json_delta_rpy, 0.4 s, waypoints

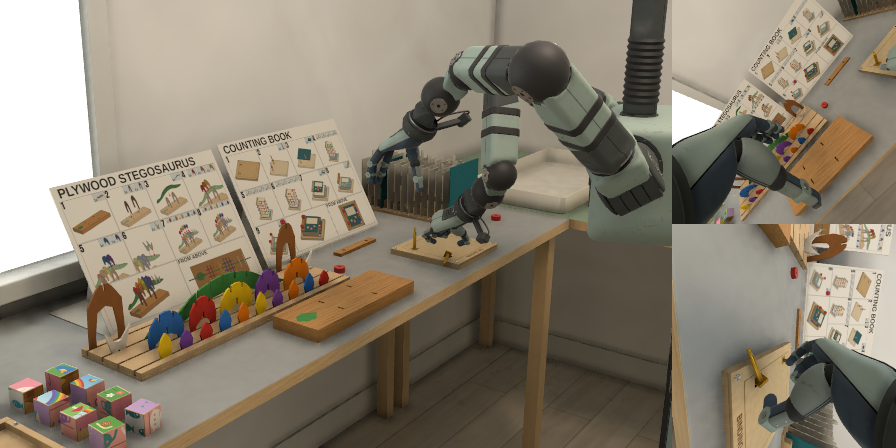R 431 -173 48, -1 -57 -82, 100 1 -1, 30, tips 13 10 92, 13 68 93, 5 36 63, -8 34 56. L 482 133 265, 1 0 -100, -91 41 -1, 81, tips 13 10 103, 18 -89 104, 3 -89 105, -11 -90 102. Base. Camera 144 1756 694, 26 -92 -30, -96 -27 0

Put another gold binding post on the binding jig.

{"right": {"position": {"x": 0.0, "y": -0.1, "z": 0.0}, "grip": 0.13, "thumb": {"thumb_x": 1.7, "thumb_y": 14.9, "thumb_z": -1.7}, "index": {"index_x": 1.3, "index_y": -12.0, "index_z": -1.8}, "middle": {"middle_x": 0.0, "middle_y": 0.0, "middle_z": -0.1}, "ring": {"ring_x": 0.0, "ring_y": 0.0, "ring_z": -0.5}}, "left": {"position": {"x": 0.0, "y": -0.1, "z": 0.0}}}
